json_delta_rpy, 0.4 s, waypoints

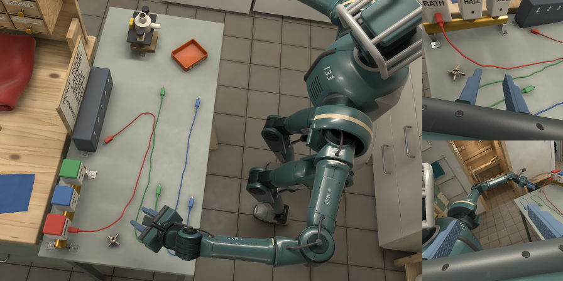R 303 -81 1304, -14 98 -17, 98 11 -17, 110. L 492 578 997, 73 -24 -64, -31 -95 -1, 36. Base. Camera 319 807 2098, 5 -43 -90, -95 -31 9

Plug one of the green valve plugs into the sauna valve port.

{"right": {"position": {"x": 0.2, "y": 0.0, "z": -0.1}}, "left": {"position": {"x": -47.7, "y": -60.4, "z": -31.1}, "rotation": {"roll": -0.3, "pitch": 0.9, "yaw": -18.2}}}
